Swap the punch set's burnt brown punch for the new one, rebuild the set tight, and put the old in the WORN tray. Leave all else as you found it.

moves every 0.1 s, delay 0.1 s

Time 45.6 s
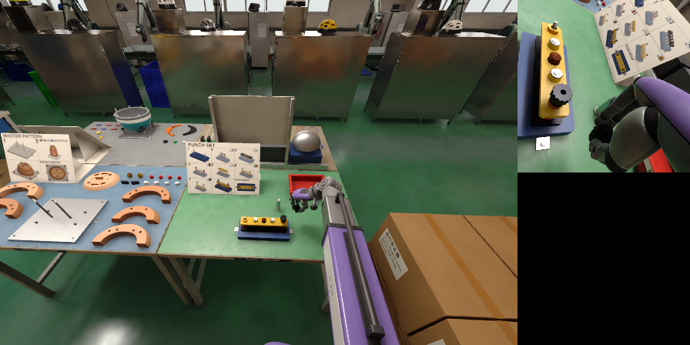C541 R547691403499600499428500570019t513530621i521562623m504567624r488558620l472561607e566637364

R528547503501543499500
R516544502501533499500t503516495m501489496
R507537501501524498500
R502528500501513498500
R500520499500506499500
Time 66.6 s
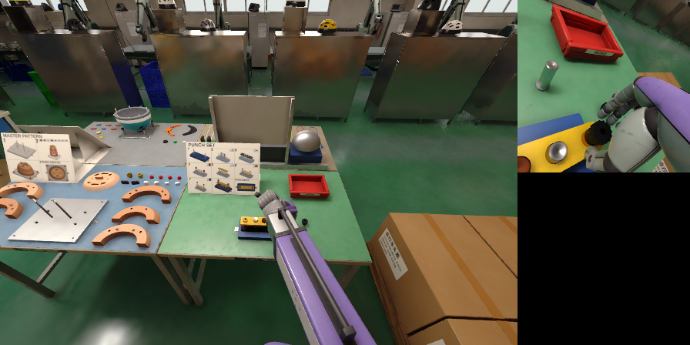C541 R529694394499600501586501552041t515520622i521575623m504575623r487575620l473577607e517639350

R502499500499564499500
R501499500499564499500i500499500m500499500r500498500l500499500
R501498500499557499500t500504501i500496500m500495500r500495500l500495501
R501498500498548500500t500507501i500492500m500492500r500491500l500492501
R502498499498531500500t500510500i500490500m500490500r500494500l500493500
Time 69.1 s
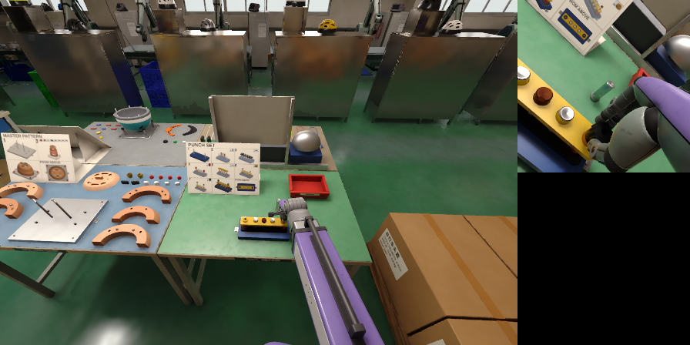C541 R528694393501600499485501599021t515529621i521565623m504566623r487559620l472561608e536639342

R502499498500441502500
R502499499500438502500
R502499499500436502500
R502499500499436501500
R502499500499436501500
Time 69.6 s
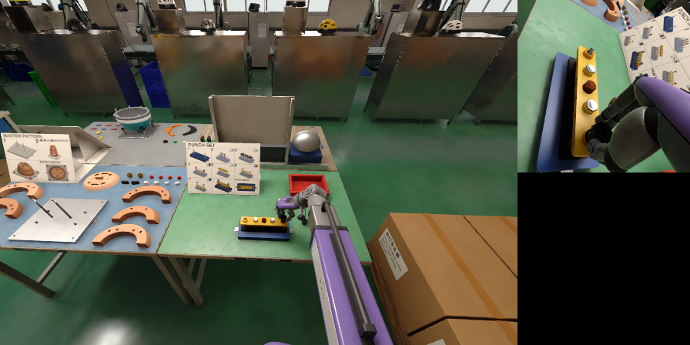C541 R529693393501600501409501542021t515529621i521564623m504566623r487559620l472561608e553639357

R502499500499437501500
R502499500499436501500
R502499501499436500500t500515495
R501499501498445500500t500507498i500496499m500497499
R501499501498458500500t500499500i500501500m500501500
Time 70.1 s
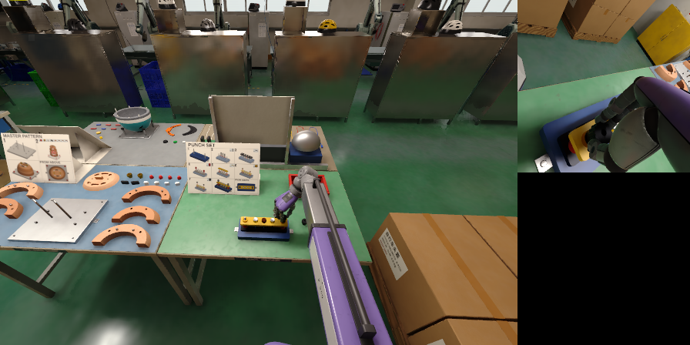C541 R530693393500600501423501437021t515529622i521564623m504565623r487559620l472561608e549640388

R500499500499486500500r500501500l500501500
R500499500500515500500i500501500m500501500
R500499499500541500500t499500500m500501500r500502500l500502500
R500499498500555500500t499499500i500502500m500502500r500503500l500503500
R500499498500562500500t500494500i500506500m500506500r500507500l500507500
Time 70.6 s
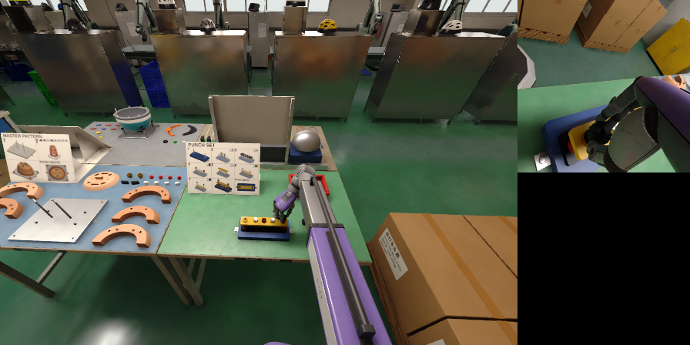C541 R529694393501600500409501458026t515527622i521567623m504568623r487561620l472563608e552640383

R500499499500564501500t500491500i500510499m500508500r500511500l500512500
R499498499501564501500t500493500i500508499r500512500l500513499
R500498499501564501500t500498500i500503499m500503499r500509500
R500498499501564500500
R500499499501563500500l500501500
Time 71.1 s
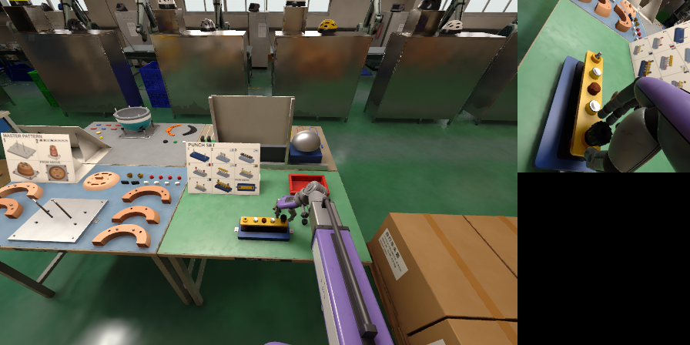C541 R529694393500600499413501549041t515519622i521575623m504575623r487575620l472577607e554639361

R499499499501562499500
R500499500502559499500
R499498501502556499500
R499498501502555499500
R500498501501555499500
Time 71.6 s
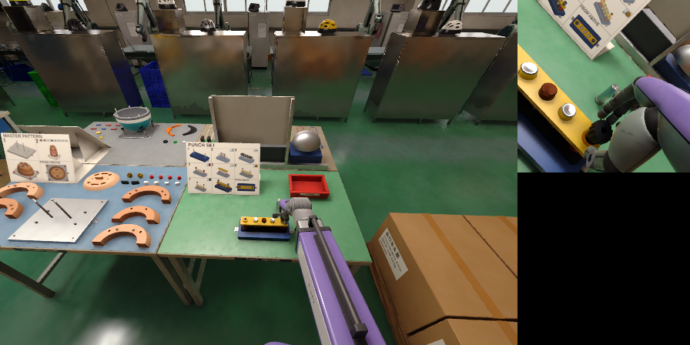C541 R529694393499600498492501600040t515520622i521575623m504575622r487576620l472578607e539639343

R501498501501558499500
R501498501501561499500
R501498501501563498500
R502499501500564498500
R502499501500565498500
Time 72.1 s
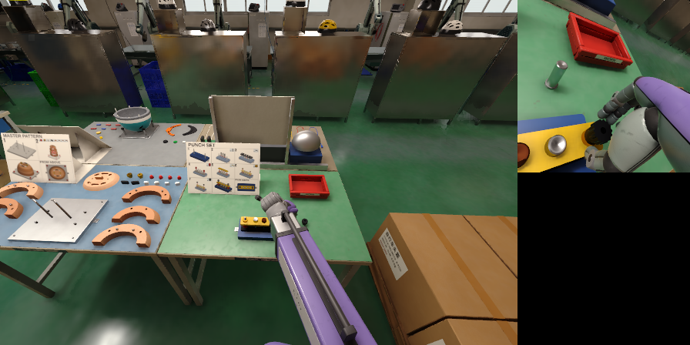C541 R529694394499600500578501562040t515520622i521575623m504575622r487576620l472578607e519639347

R502499501499564499500
R502499500499563499500
R502498500499561499500t500502500i500499500m500499500r500497500l500497500
R501498500499553499500t500506500i500496500m500495500r500494500l500494501
R501498500498543500500t500509500i500492500m500492500r500491500l500491500
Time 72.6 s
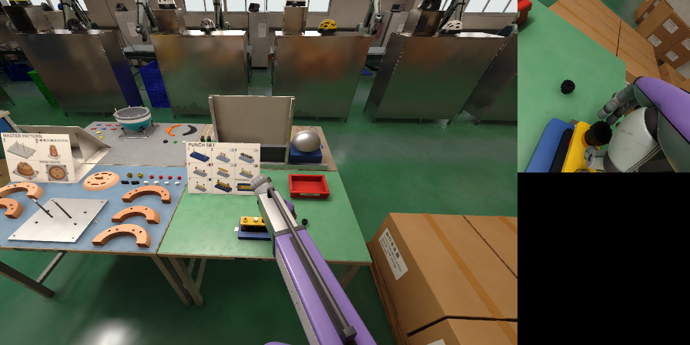C541 R530694394500600502594501465039t515521622i521575623m504575622r487574620l472576607e509640373

R501499499498525500500t500511500i500490500m500490500r500494500l500493500
Rt500502499i500499500m500501500l500497500
Rt501506498i500499500m500501500r500499500l500499500
Rt502513495i500497499m500500499
Rt502517495i500493499m500496499
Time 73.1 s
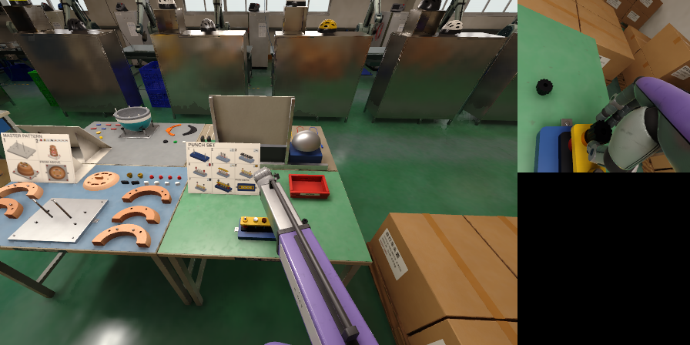C541 R530694394500600500579500439025t515528621i521567623m504569622r487567620l472568608e511640384

Rm500497499
R502498499500486500500t501517495i500492498m500496499r500497500l500498500
R502498499500467501500
R501498498500450500500i499491498m500495499l500497500
R500498498501441500500t502517494i499492498m500496499
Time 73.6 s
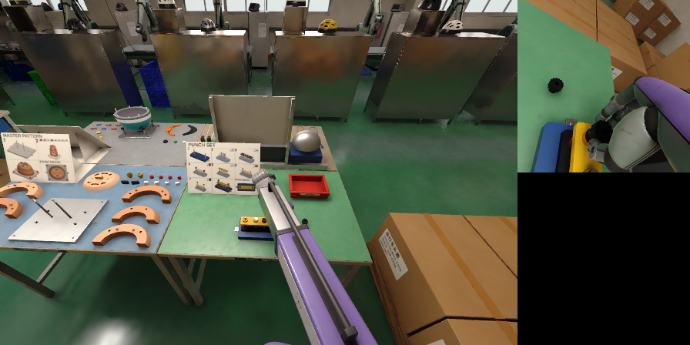C541 R530694394500600500592500461022t515529621i521566622m504567622r487564620l472566608e510640380

R500498498501437500500r500499500l500499500
R500498498501436500500
R501498498501435500500
R501498498501436500500
R501499498501436500500
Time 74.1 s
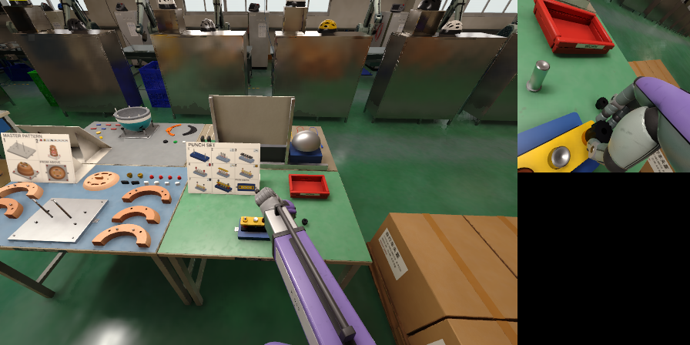C541 R529694394499600499581501559022t516529621i521566622m504566622r487563620l472565608e515639354

R501499498501437500500
R501499498501438501500t499517494
R501498499502441501500
R502498499502443501500
R502498499502444501500
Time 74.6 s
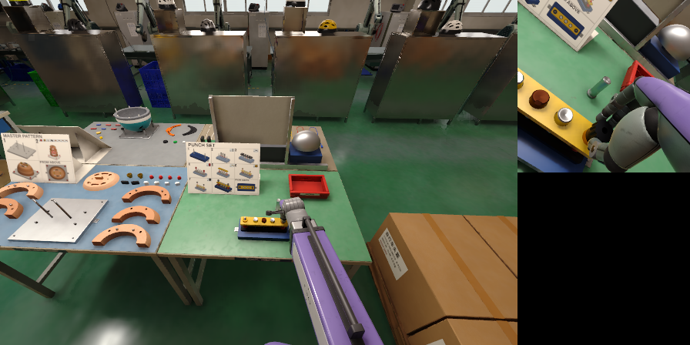C541 R528694393500600499494501600022t515530621i521567622m503567622r487563620l472565608e534639342

R502499500501442501500
R502499500500440501500
R502498500500437501500
R501498500500436502500
R501499501500436502500
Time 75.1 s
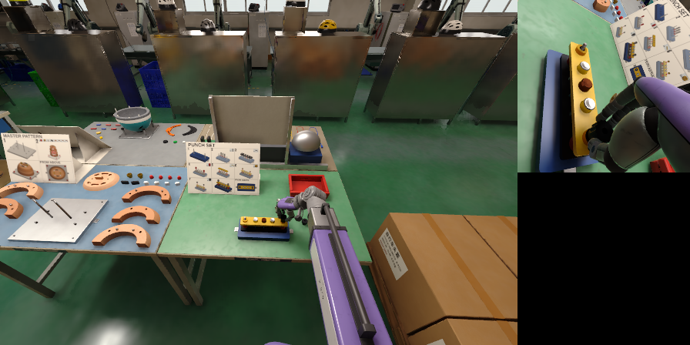C541 R529694393501600500414501551022t515530621i521567622m503567622r487563620l472565608e552639354

R501499501499436501500
R501498501499436500500
R500498501499435500500
R500498500499439501500t500511497i500495499m501497499
R500498500499450500500t500503500i500499500m500499500
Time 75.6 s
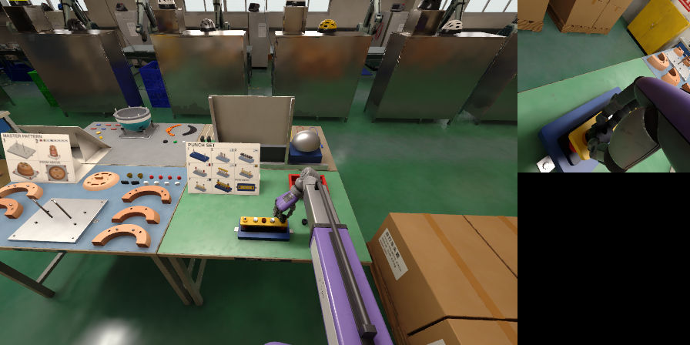C541 R530693393500600501412501452022t515530621i521567622m504567622r487563620l472565608e553640382

R499499500499469500500t500499500i500501500m500501500
R499499499499499500500r500501500l500501500
R499499498499527500500t499500499i500501500m500502500r500502500l500502500
R500499498500547500500t499500499i500501500l500502500
R500499498500556500500t500498499i500504500m500504500r500504500l500504500
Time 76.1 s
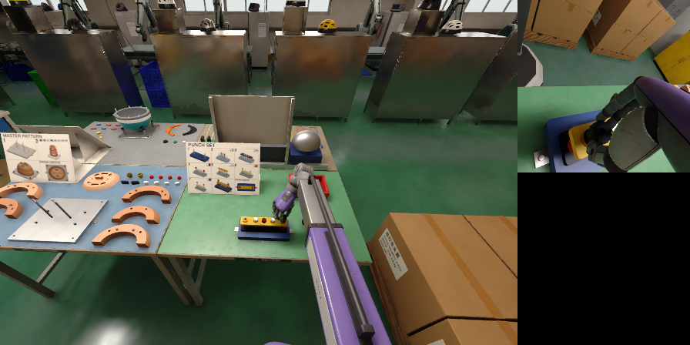C541 R529693393500600500419500441027t515526622i521568622m504569622r487564620l472566608e548640389

R500498498500560500500t500493500i500506500m500505500r500508500l501506500
R500498498501561501500i500506500m500505500r500510500l501508500
R500498499501561500500t500496501r500508500l500506500
R500499499501561500500i500501500l499505500
R500499499501561500500
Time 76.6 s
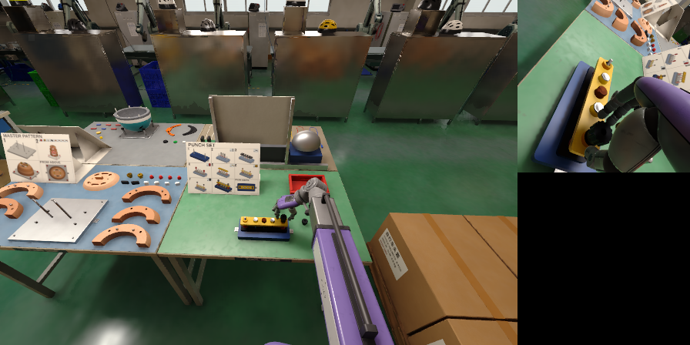C541 R529693393501600498406501533040t515520622i521575623m504575622r487575620l473575608e555639366

R500498499502560500500
R499498500502559500500l500501500
R499498500502558499500
R499498500502556499500
R500498501502556499500
